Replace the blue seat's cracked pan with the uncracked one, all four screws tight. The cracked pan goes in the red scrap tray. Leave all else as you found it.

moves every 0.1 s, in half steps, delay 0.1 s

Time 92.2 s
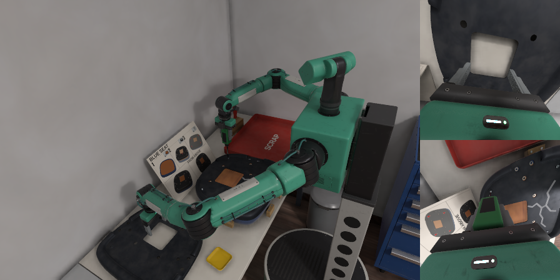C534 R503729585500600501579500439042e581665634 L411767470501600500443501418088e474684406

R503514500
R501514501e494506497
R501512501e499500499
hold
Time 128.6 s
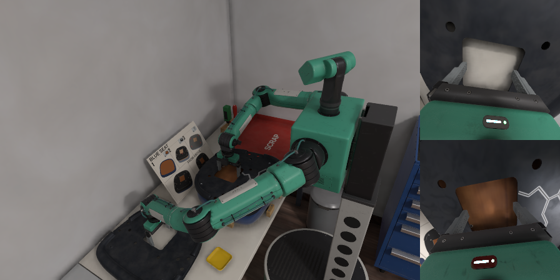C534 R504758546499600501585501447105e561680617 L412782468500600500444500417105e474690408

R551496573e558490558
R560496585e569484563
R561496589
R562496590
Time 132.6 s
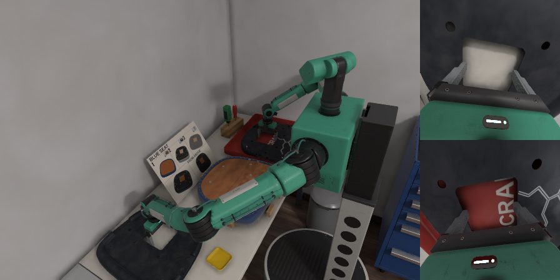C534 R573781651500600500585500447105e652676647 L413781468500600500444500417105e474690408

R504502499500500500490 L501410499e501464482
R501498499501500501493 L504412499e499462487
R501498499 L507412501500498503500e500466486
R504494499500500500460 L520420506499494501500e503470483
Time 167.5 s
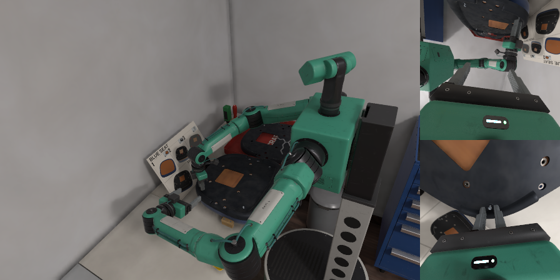C534 R465762525500600500538500407019e540690578 L458710463552527581416500554090e503674365

R551484576500484500500
R558494589500482500500
R562498596500480500500
R562498596499480499500e557494590
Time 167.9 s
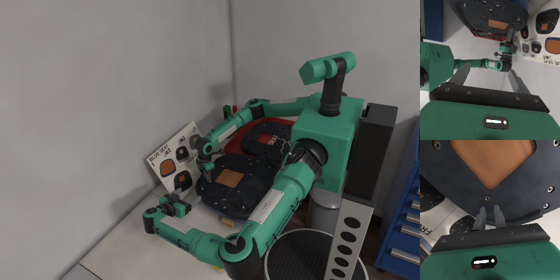C534 R474758540500600501547501412019e547689596 L458710463552527581416500554090e503674365

R562498596499480499500e560490585
R562498593500480500500e565494579
R562500593501480499500e567494572
R565500596501480499500e569490569
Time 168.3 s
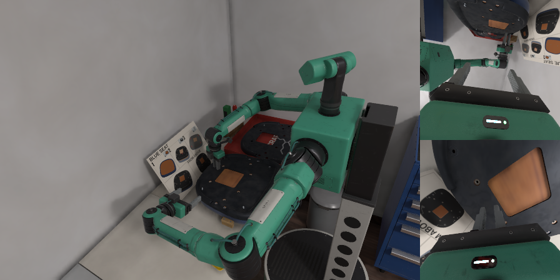C534 R489758562499600500562500421019e565687620 L458710463552527581416500554090e503674365

R564500595501480499500e574490565
R564500595499480499500e578490561
R564498597499480499500
R562498596501480499500
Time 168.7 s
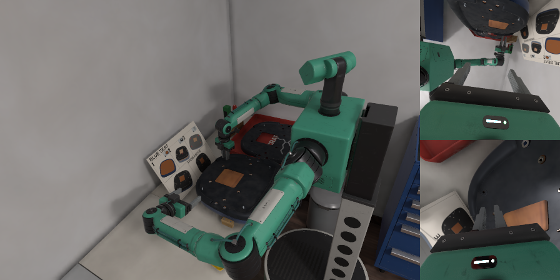C534 R501759580500600500572500430019e578685631 L458710463552527581416500554090e503674365

R564498595501480499500
R564498595501480499500e584484541
R564498595500480500500e579484534
R564498595500480500500e579490528
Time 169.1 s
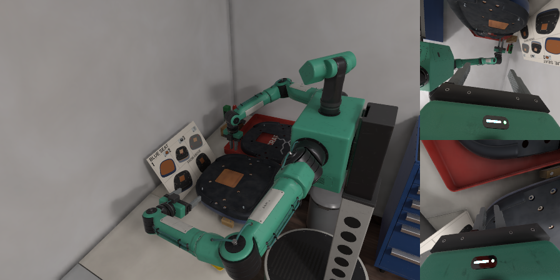C534 R516758604500600500582500443019e601681643 L458710463552527581416500554090e503674365

R565500593501480499500e581492524
R565500596501482499500e576486520
R565500596499482499500
R564498595499480499500
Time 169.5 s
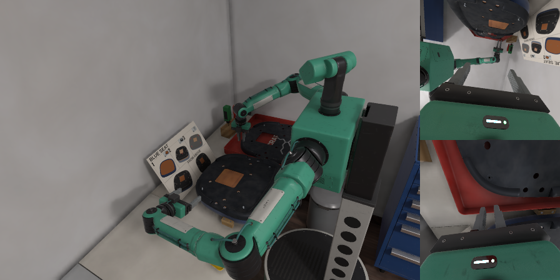C534 R530759624500600500590500456019e619679647 L458710463552527581416500554090e503674365

R564498595500480500500
R562500593500480500500
R564500595501480499500
R565498593501480499500e554490500
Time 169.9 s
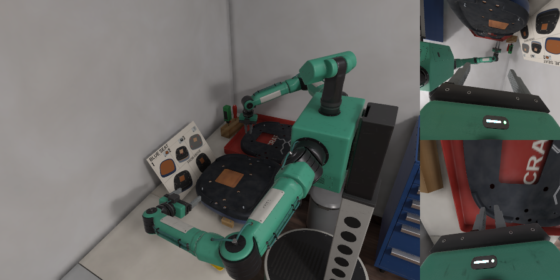C534 R543759644500600499595500470019e634678648 L459710463552527581416500554090e503674365

R565498593500480500500e545488500
R564498595500480500500e544490498 Le494500503
R561498592500480500500e537496497
R562498593500480500500
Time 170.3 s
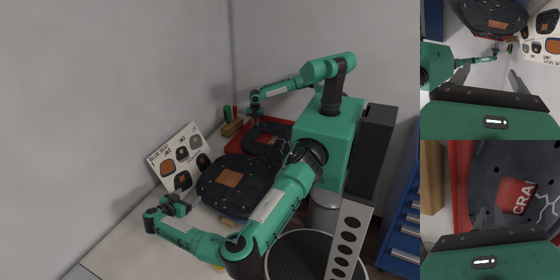C534 R557758665500600500599500485019e645675648 L459710463552527581416500554090e503674365

R564500592500480500500
R562502590500480500500
R557522582500482500500
R548546568501486499500
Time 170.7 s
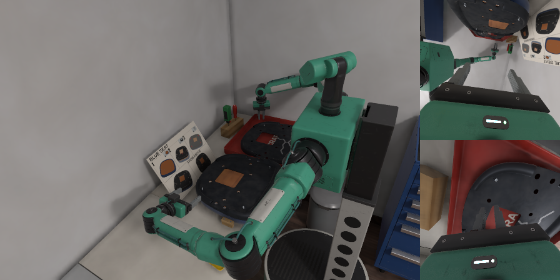C534 R570759685499600499600501500019e650676647 L459710463552527581416500554090e503674365

R527568538501492499500e479518501
R507574513
R500548500
hold
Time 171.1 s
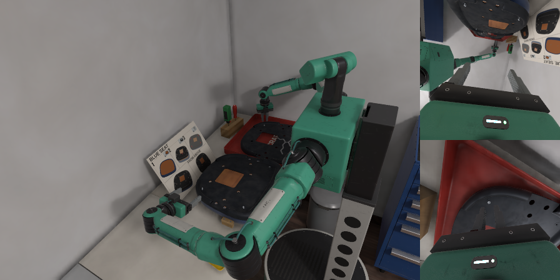C534 R575772693500600500600500505019e647680647 L459710463552527581416500554090e503674365

hold
R501498499
R501502499
R500516500
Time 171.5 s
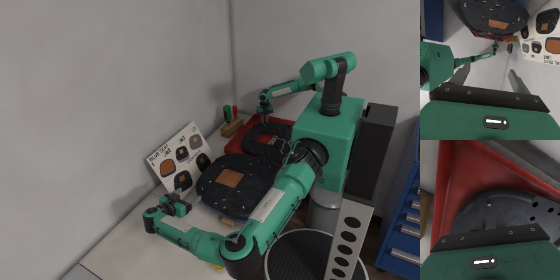C534 R575774692500600500600500505019e646680647 L459710463552527581416500554090e503674365

R499528501
R497528500
R500520500
R501508499
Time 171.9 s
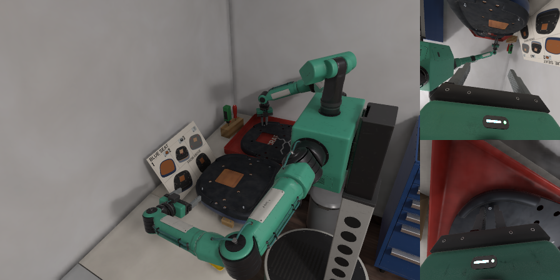C534 R574780693500600500600500505019e644683647 L459710463552527581416500554090e503674365

hold
R501500499500500500481
hold
hold
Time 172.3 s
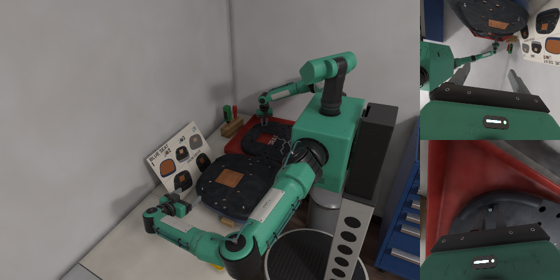C534 R574780693500600500600500505011e644683647 L459710463552527581416500554090e503674365

hold
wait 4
R503488500
R503476500
R501460499
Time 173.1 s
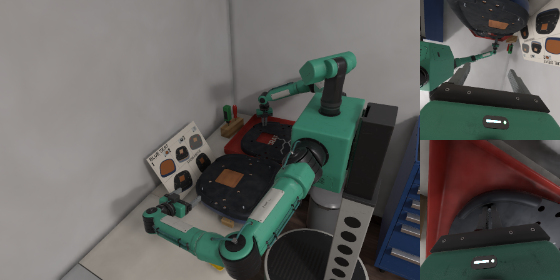C534 R574778693500600500600500505008e644682647 L459710463552527581416500554090e503674365

R501446499
R501422499
R497406492e520466500
R482420465e510470501
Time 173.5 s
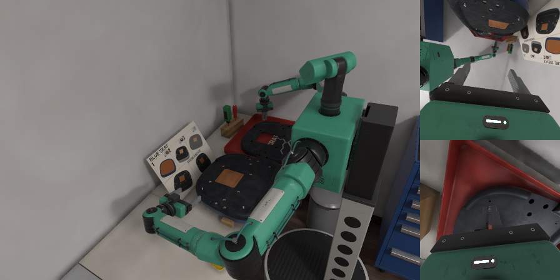C534 R574763692500600500600500505008e649677647 L459710463552527581416500554090e503674365

R460448435e499482501
R446474415e486492503
R439490408500500500500
R439498405
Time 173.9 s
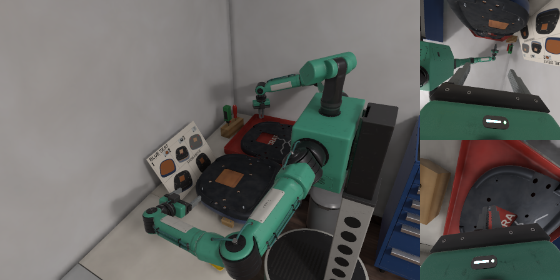C534 R563756675500600500600500505008e648674647 L458710463552527581416500554090e503674365

R442500405
R442500405
R440498407
R439498405e441502503
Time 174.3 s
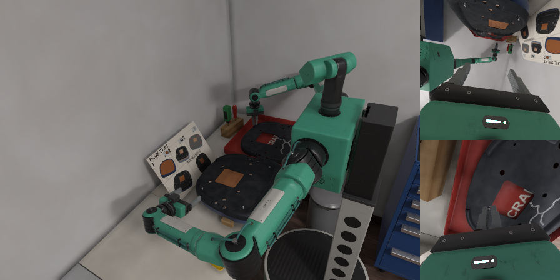C534 R550756655500600500600500505008e639676648 L459710463552527581416500554090e503674365

R439500405
R440498407501500501500
R442498405
R443498407
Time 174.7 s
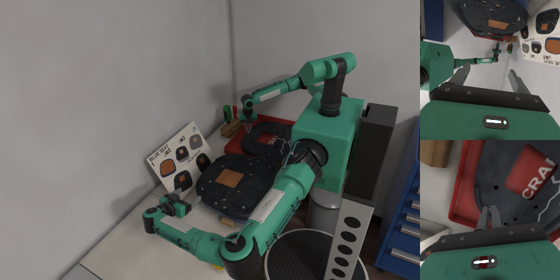C534 R536756634500600501600500505008e625677648 L458710463552527581416500554090e503674365

R440500407e421504489
R440500407499500501500
R440498407
R442498405
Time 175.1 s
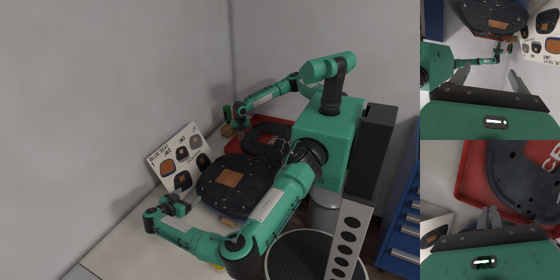C534 R523756614500600500600500505008e608679645 L458710463552527581416500554090e503674365

R440496407e409508469
R440498407e411506465
R443500410e416510462
R452512421e428516462
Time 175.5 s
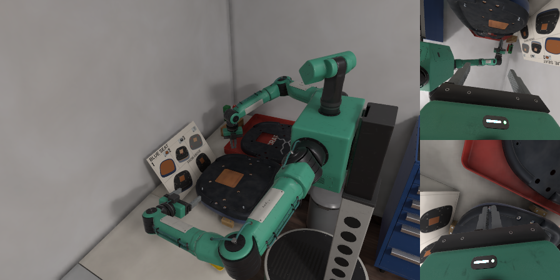C534 R510756594501600500600499505008e589681638 L458710463552527581416500554090e503673365

R462520436e442520465
R479514465e467512479
R496504487
hold
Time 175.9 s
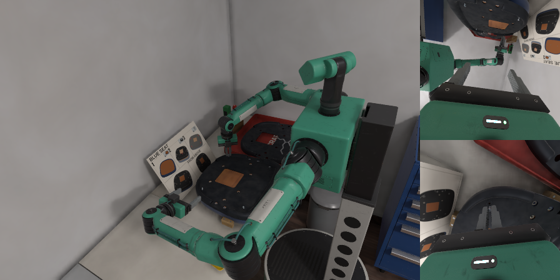C534 R504759585501600500600499505008e581683633 L458710463552527581416500554090e503673365

hold
R500514503
R499526504
R501522504
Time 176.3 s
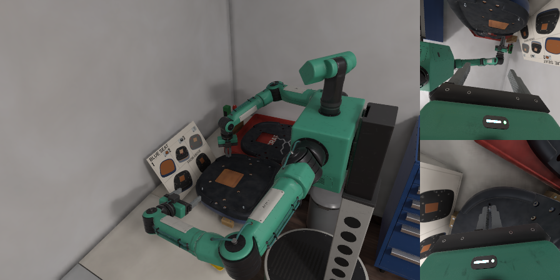C534 R504762585501600500600499505008e581685632 L458710463552527581416500554090e503673365

R503510503
R503506500
R503506500
hold
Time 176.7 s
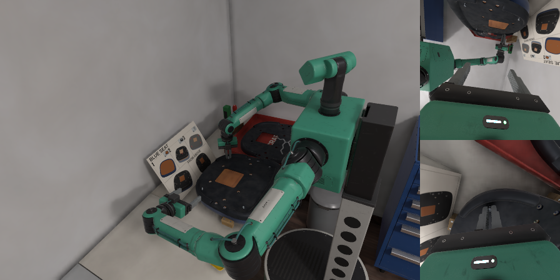C534 R504764585500600500600500505008e581686632 L458710463552527581416500554090e503673365

hold
hold
R503502500
R503504500
hold
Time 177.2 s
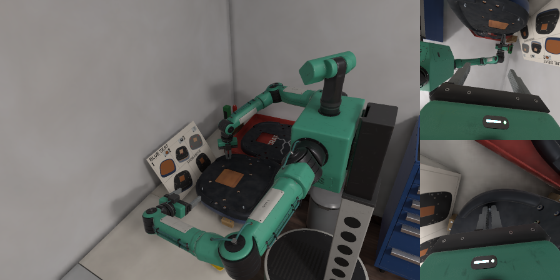C534 R504765585500600500600500505008e581686632 L458710463552527581416500554090e503673365

R501500501501500501511
hold
hold
hold
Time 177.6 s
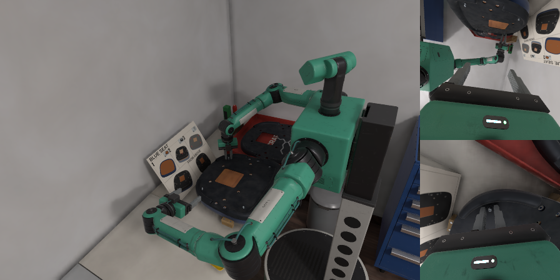C534 R504765586500600500600500505019e581686632 L458710463552527581416500554090e503673365

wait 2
R503496500
R503482500
R503468503500500500540
R503456520499504501540
R504448541499508501540
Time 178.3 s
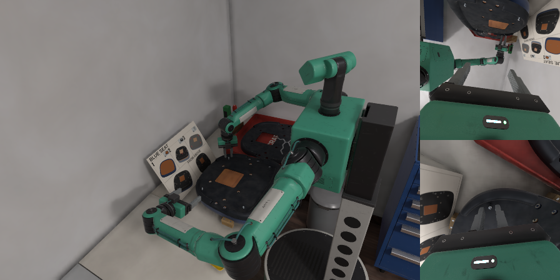C534 R504761586500600500600500505036e581685633 L458710463552527581416500554090e503673365

R507444566500514500525
R507444583500518500500e534468523
R509446590499518499500e531468520
R509446590499518499500e533472518
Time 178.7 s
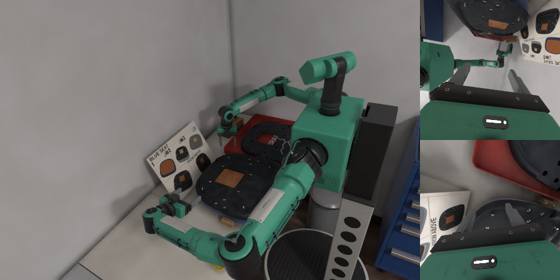C534 R505748604500600500600500492072e590677638 L458710463552527581416500554090e503673365

R509444590500520500500e530476515
R507444592500520500500e524474513
R507444592500518500500
R509446590500518500500
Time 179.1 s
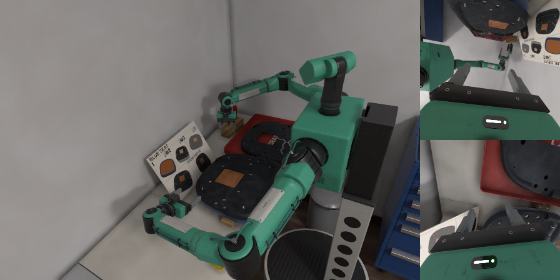C534 R506738621500600500598500479072e595672641 L458710463552527581416500554090e503673365

R507442592501520501500
R509446590500520500500
R509450593500520500500
R507458595500520500500e499476499
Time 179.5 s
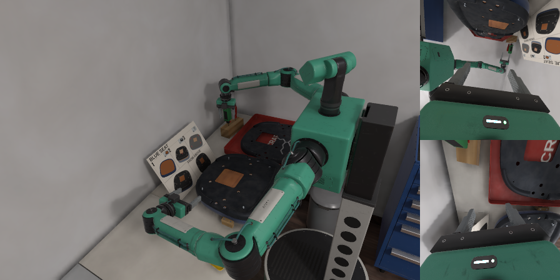C534 R507725644500600499593500463072e600667643 L458710463552527581416500554090e503674365

R507468598500520500500
R509480602500522500500
R509492605500522500500
R507498603503522500500
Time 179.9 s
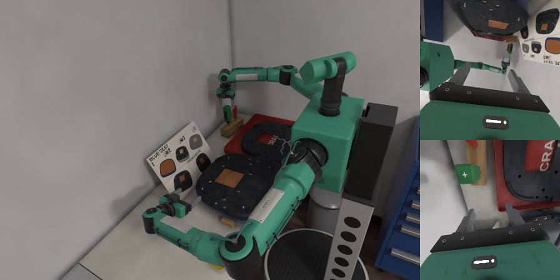C534 R508720666500600499586499449072e598665642 L458710463552527581416500554090e503674365

R507500592503520500500
R507500578500518500500
R506500545
hold
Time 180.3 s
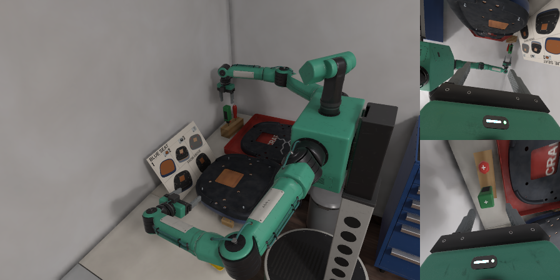C534 R509720683500600499579499439072e592666640 L458710463552527581416500554090e503674365

R503500500503500500500
hold
R501506499
R499534501500498500500
